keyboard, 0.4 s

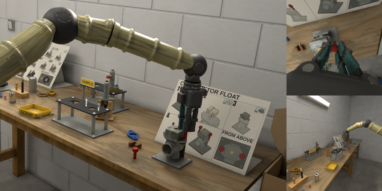R 206 437 1192, 0 100 0, 40 0 -92, 18. Base. Camera 595, 3 27 96, 100 -9 0

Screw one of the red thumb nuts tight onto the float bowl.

> e6 x8
